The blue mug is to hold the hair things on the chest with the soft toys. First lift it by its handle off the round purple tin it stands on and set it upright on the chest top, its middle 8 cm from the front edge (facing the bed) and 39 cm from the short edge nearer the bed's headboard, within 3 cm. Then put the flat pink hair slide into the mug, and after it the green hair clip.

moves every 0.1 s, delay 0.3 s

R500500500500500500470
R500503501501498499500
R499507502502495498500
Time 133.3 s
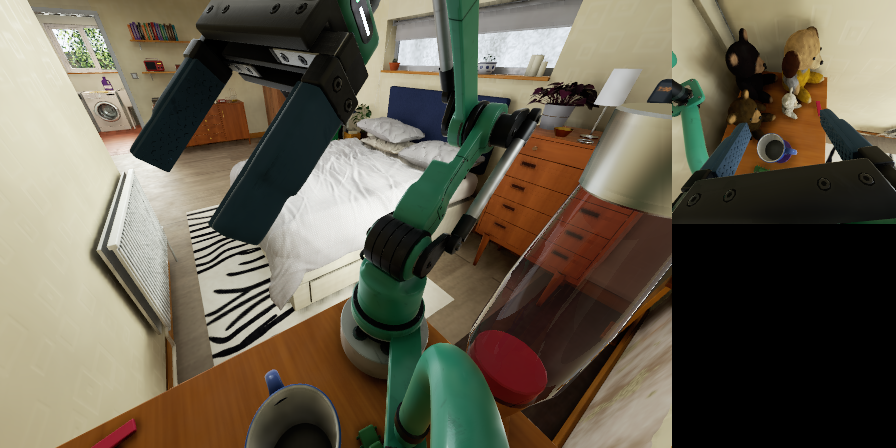C534 R483512275447569451426492567076

R499514503503490497500
R499520504503484496500
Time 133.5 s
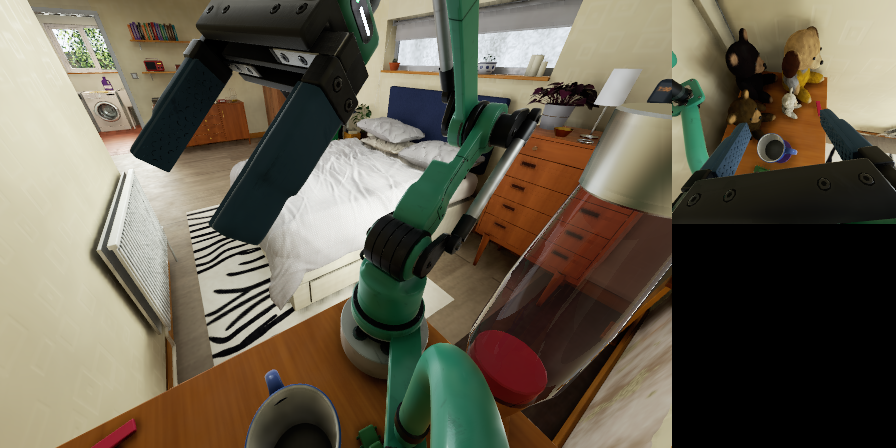C534 R483513275448570450425492566070

R498526505504479496500
R497534507506473496500
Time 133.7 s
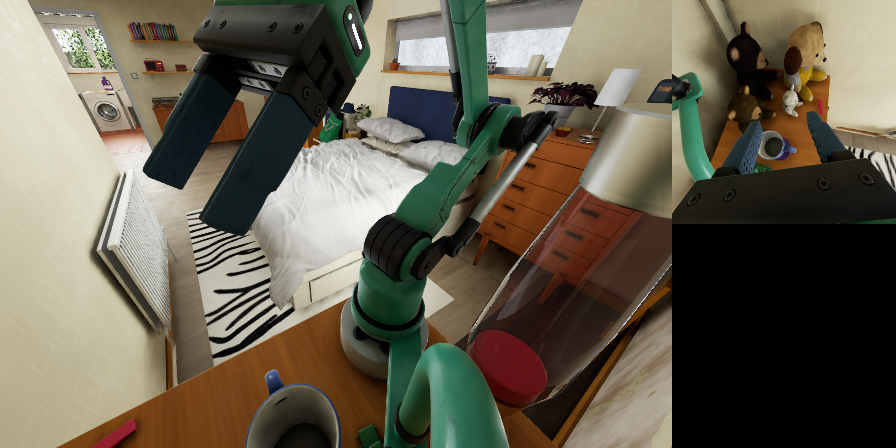C534 R483516275453572449421492561046

R497542509508469495500
R497545510510469496500
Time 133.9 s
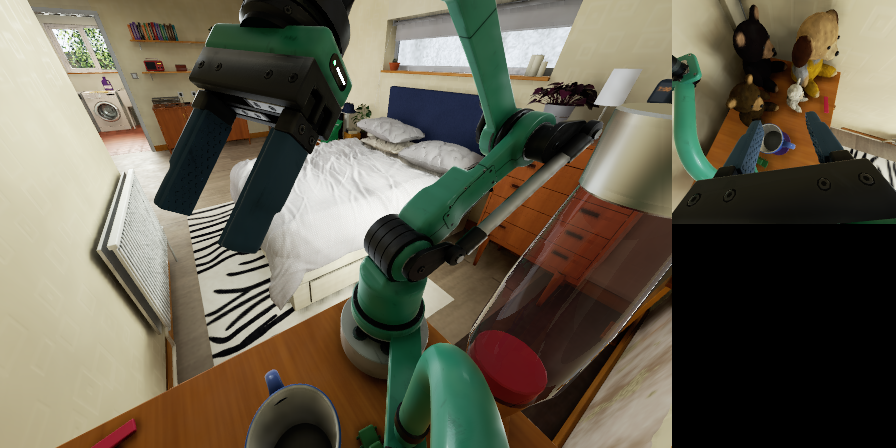C534 R482521276464575444412493548046

R498548512511469497500
R497549512510469498500
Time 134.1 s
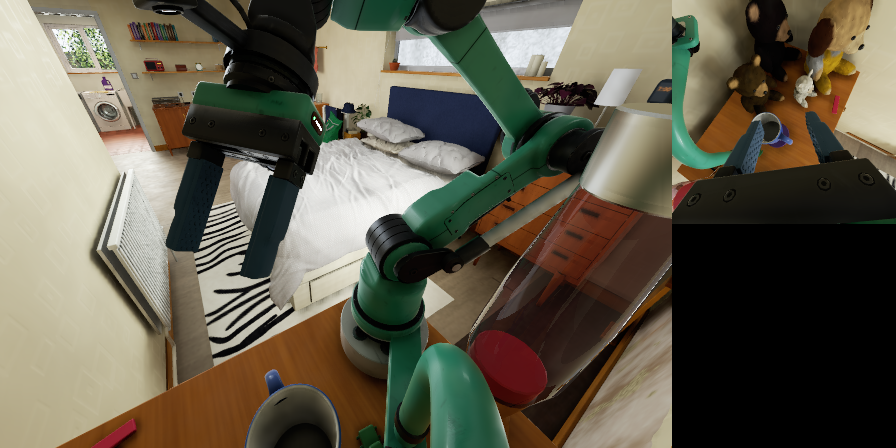C534 R482530278480579442404495526046

R496549512510469499500
R496547511510471501500
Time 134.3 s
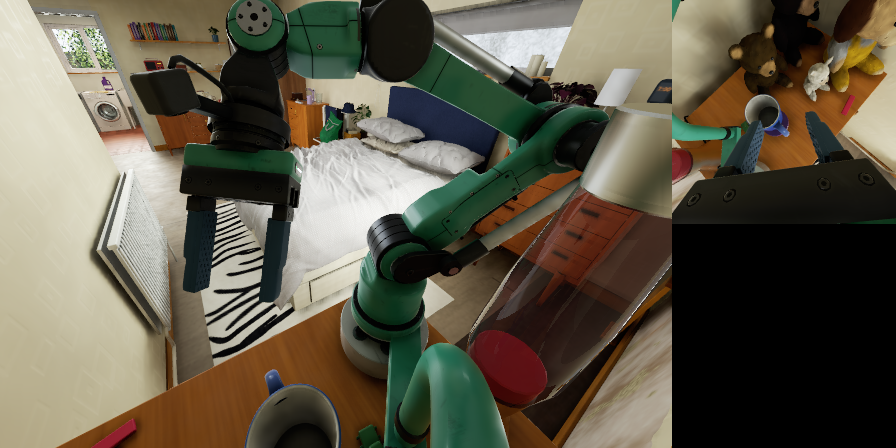C534 R481541281495584445400496502046

R497543509509475502500
R499536505507481501500
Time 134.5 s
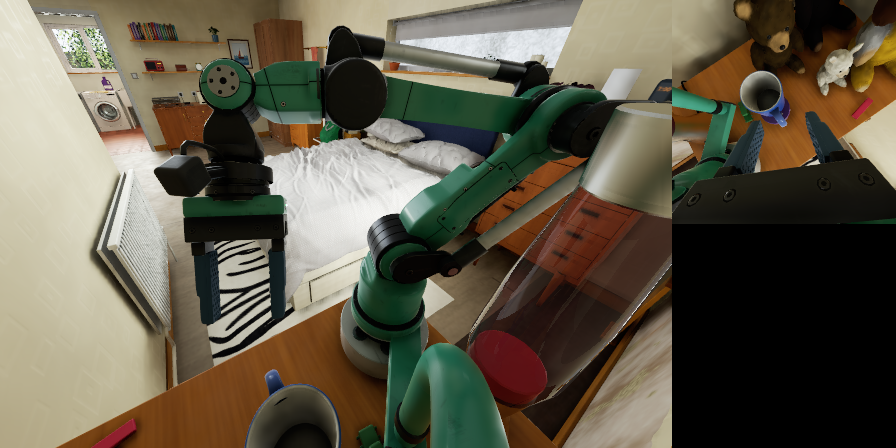C534 R480552283509587452402498478046

R500525502504488501500
R501515500502494501500
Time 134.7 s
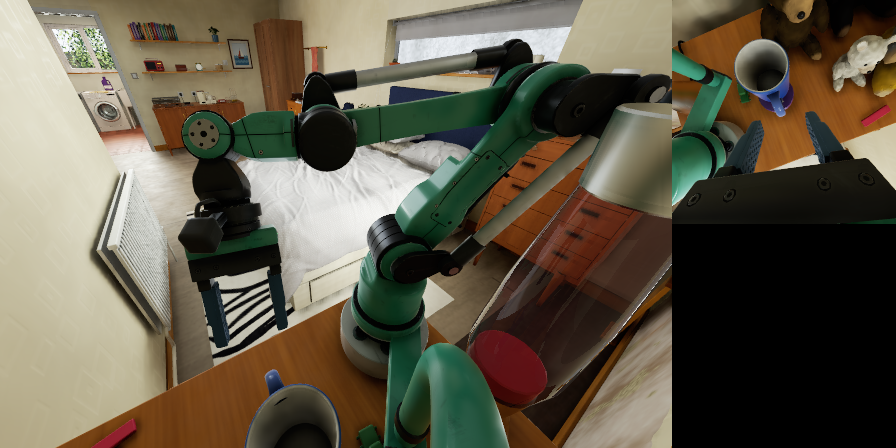C534 R480562285516590461409499459046

R501508499
hold
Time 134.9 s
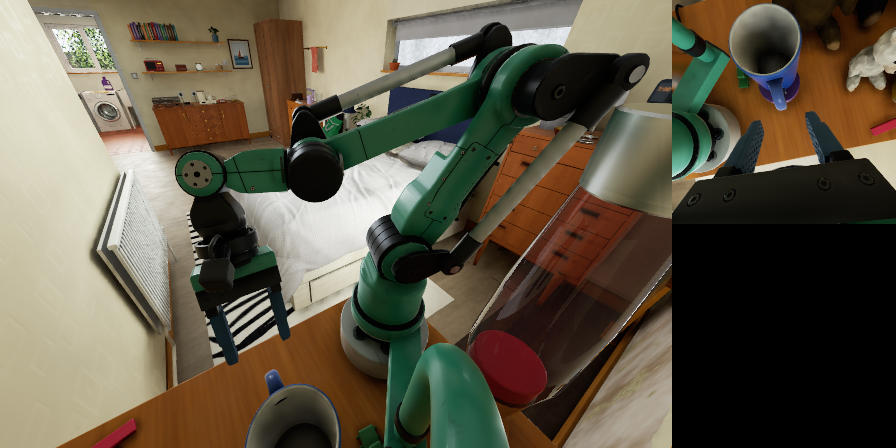C534 R480568286520592465413500450046

R500500499
hold
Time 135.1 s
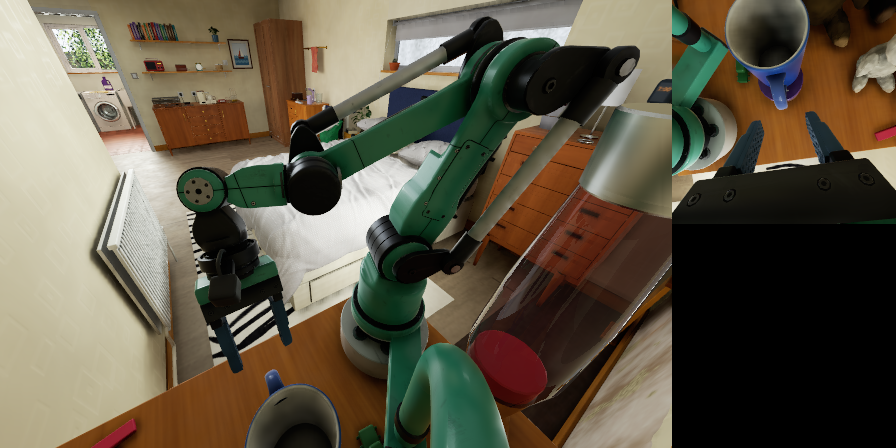C534 R480570286520592466414500449046

hold
R501503498
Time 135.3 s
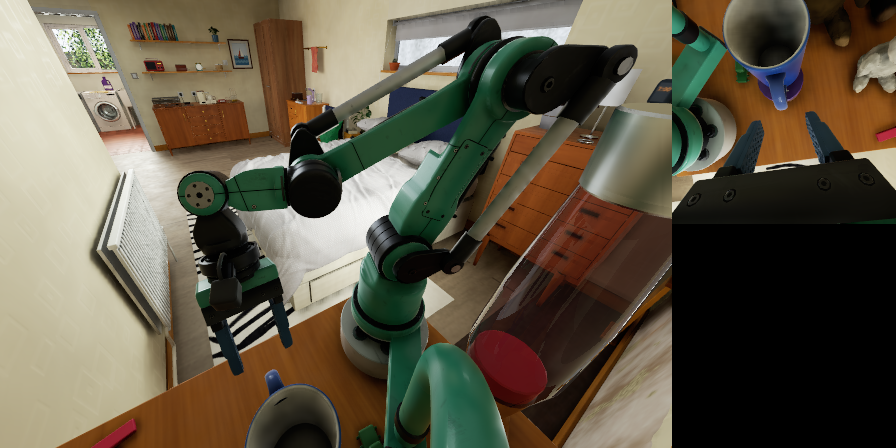C534 R480570286520592466414500449046

R502507496
R504512493
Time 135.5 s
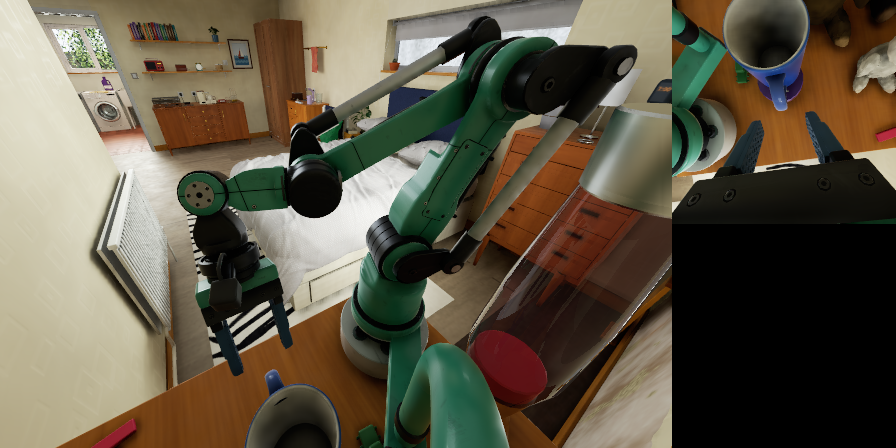C534 R480570285520592466414500449046

R506517490
R507520488
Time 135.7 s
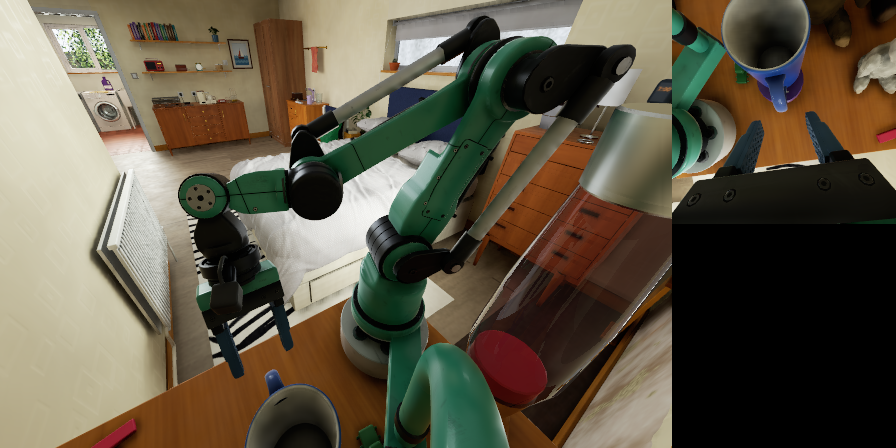C534 R481571285520592466414500449046

R507519489
R505514492
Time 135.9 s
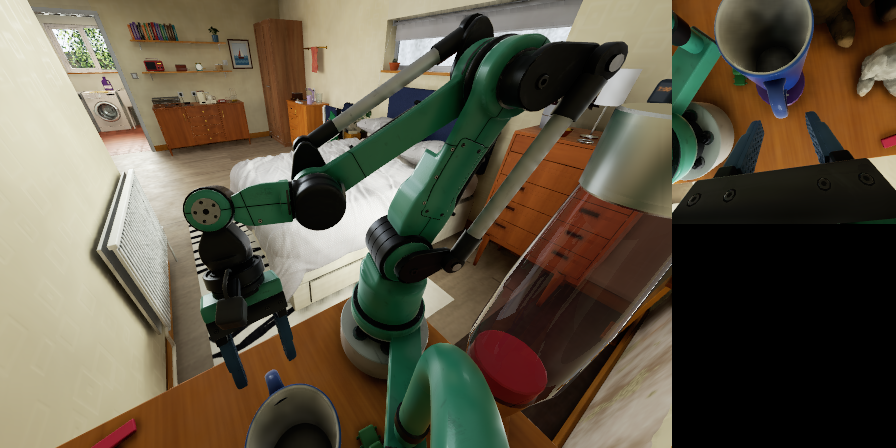C534 R482575282520592466414500449046

R503508495
hold
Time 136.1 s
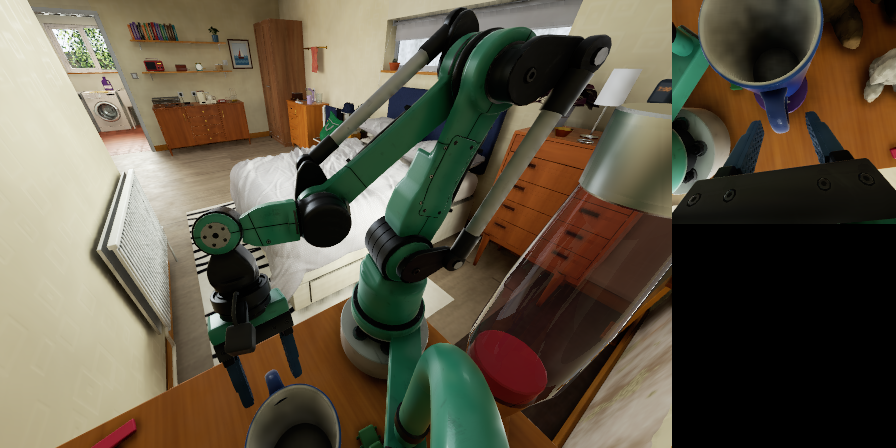C534 R484579280520592466414500449046

R500501499
hold
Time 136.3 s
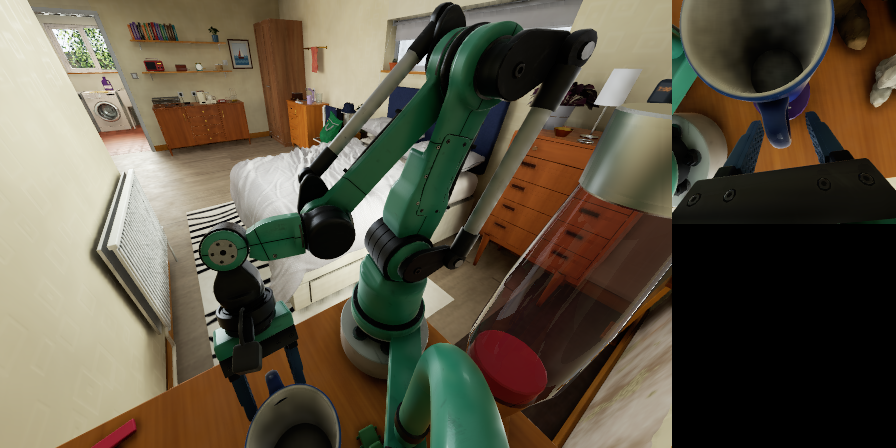C534 R484581278520592466414500449046

R500500500500500500460
R500500500500500500460
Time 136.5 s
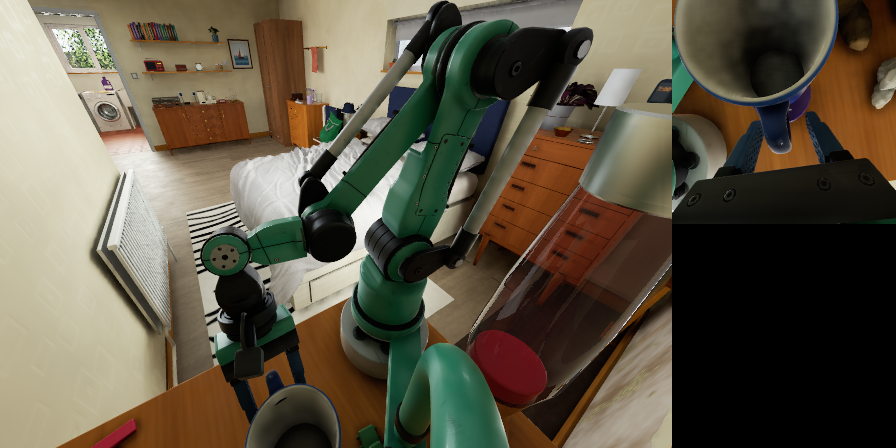C534 R484582278520592466414500449046

R500500500500500500460
hold
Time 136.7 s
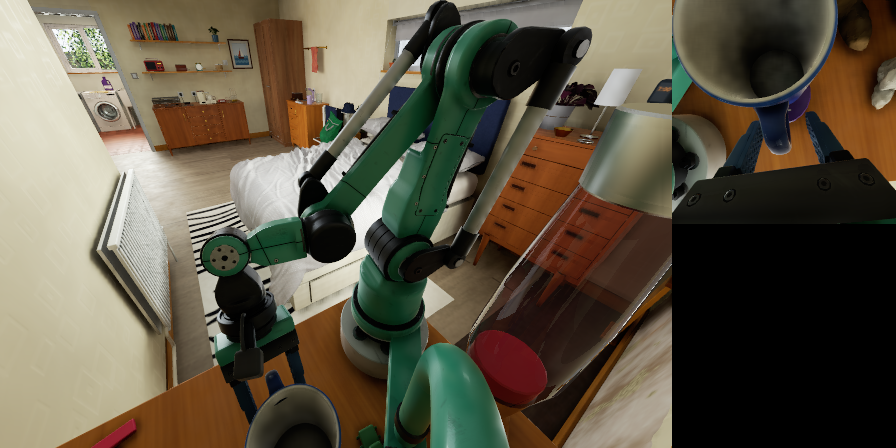C534 R484582278520592466414500449046

R500500500500500500460
R500500500500500500477
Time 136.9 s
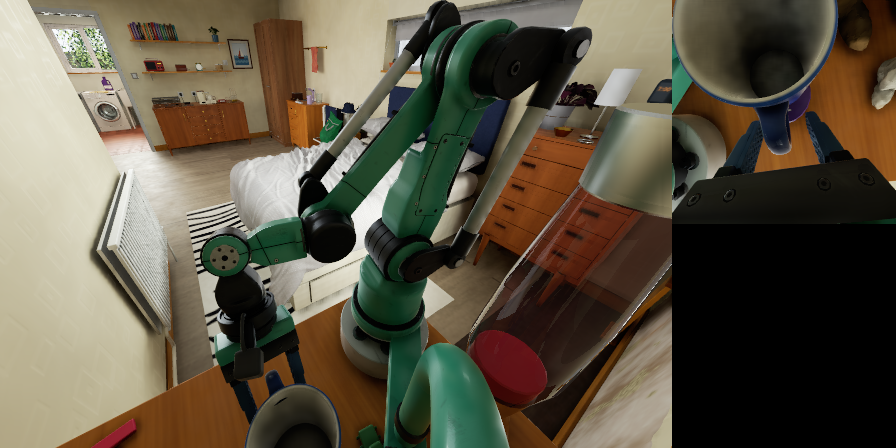C534 R484582278520592466414500449045

hold
hold
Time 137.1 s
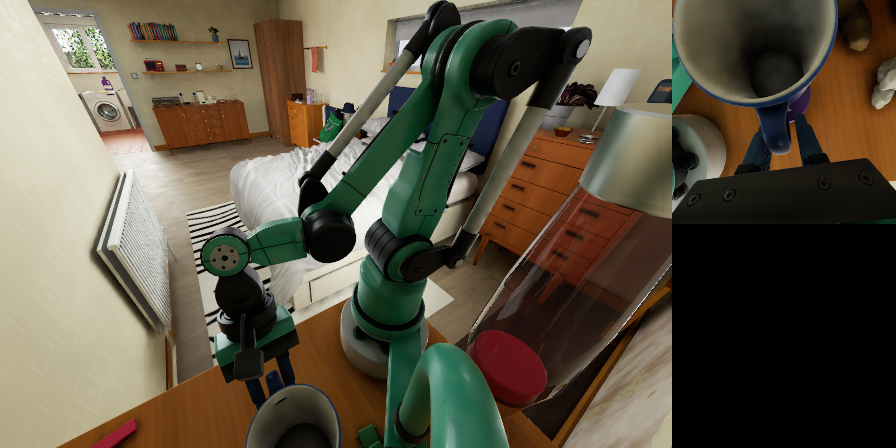C534 R484582278520592466414500449014

hold
hold
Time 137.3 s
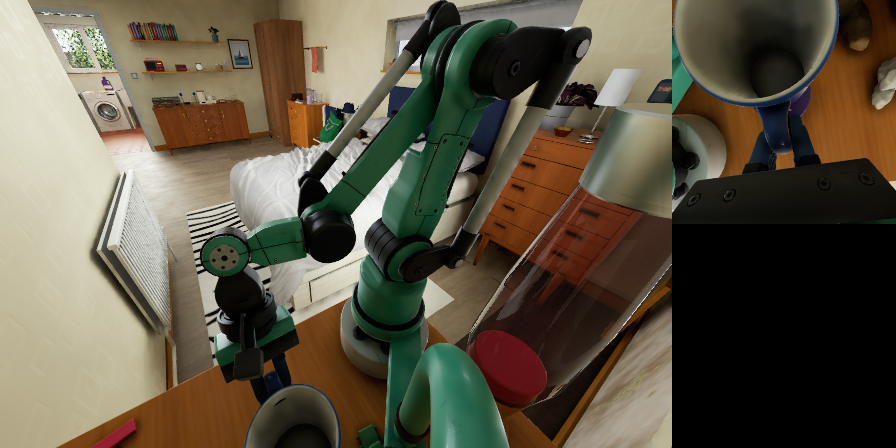C534 R484582278520592466414500449014

R500497500
R499493501
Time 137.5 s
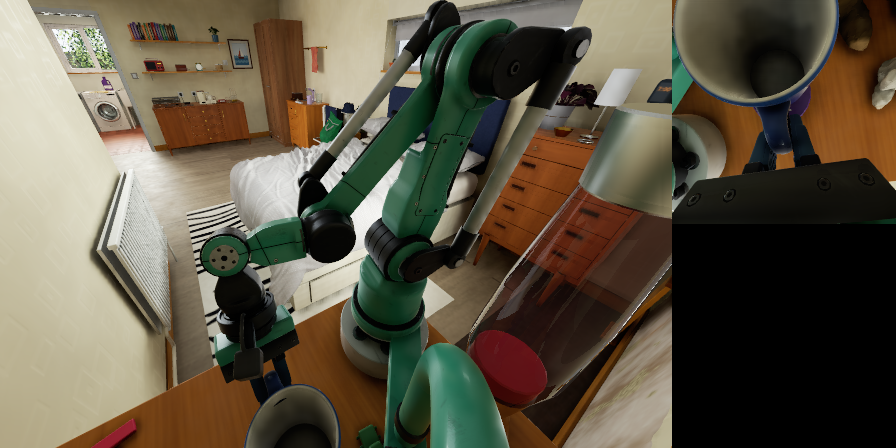C534 R484582278520592466414500449014

R494487503500502500500
R487483505500504500500
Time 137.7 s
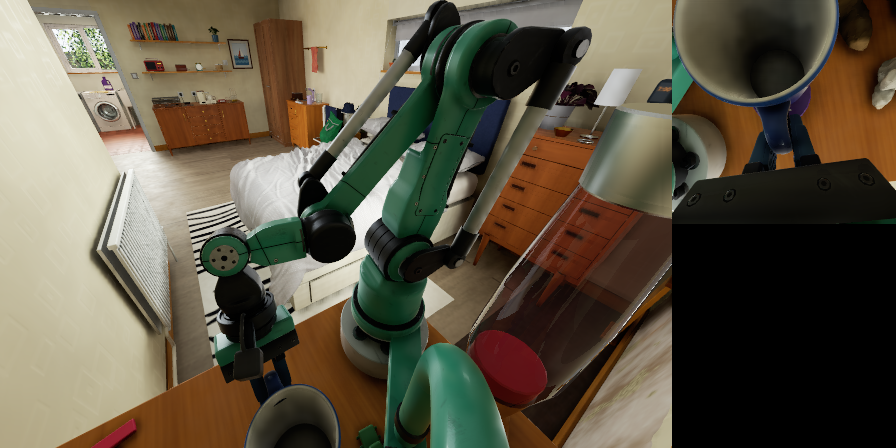C534 R484581278520592467414500449014

R478484510500506500500
R469489514499507500500
